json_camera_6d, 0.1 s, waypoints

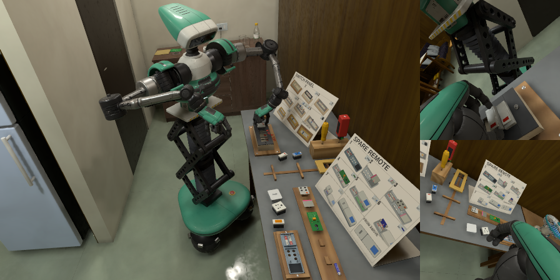R 33 -25 1238, 11 82 56, 93 11 -35, 66, tips 16 6 125, 23 87 126, 6 87 126, -10 40 66, -21 39 60. L 299 -92 1718, 8 84 54, 100 -6 -5, 25, tips 17 -19 124, 16 -73 125, 6 -45 63, -10 -43 56, -22 -42 51. Base. Camera 993, -10 -82 -56
{"right": {"position": [0.033, -0.025, 1.238], "rotation": [0.347, -0.555, 0.756, 0.931, 0.111, -0.347], "gripper": 0.066, "thumb": [0.016, 0.006, 0.125], "index": [0.023, 0.087, 0.126], "middle": [0.006, 0.087, 0.126], "ring": [-0.010, 0.040, 0.066], "little": [-0.021, 0.039, 0.060]}, "left": {"position": [0.299, -0.092, 1.718], "rotation": [0.014, -0.539, 0.842, 0.997, -0.061, -0.055], "gripper": 0.025, "thumb": [0.017, -0.019, 0.124], "index": [0.016, -0.073, 0.125], "middle": [0.006, -0.045, 0.063], "ring": [-0.010, -0.043, 0.056], "little": [-0.022, -0.042, 0.051]}, "base": [0.000, 0.000, 0.000]}

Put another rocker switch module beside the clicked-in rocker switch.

{"right": {"position": [0.034, -0.025, 1.238], "rotation": [0.360, -0.549, 0.754, 0.927, 0.119, -0.356], "gripper": 0.067, "thumb": [0.016, 0.006, 0.125], "index": [0.023, 0.087, 0.126], "middle": [0.006, 0.087, 0.126], "ring": [-0.010, 0.040, 0.066], "little": [-0.021, 0.039, 0.060]}, "left": {"position": [0.299, -0.090, 1.720], "rotation": [0.012, -0.539, 0.842, 0.997, -0.062, -0.054], "gripper": 0.012, "thumb": [0.017, -0.018, 0.124], "index": [0.016, -0.074, 0.125], "middle": [0.006, -0.045, 0.063], "ring": [-0.010, -0.042, 0.056], "little": [-0.022, -0.042, 0.051]}, "base": [0.000, 0.000, -0.002]}
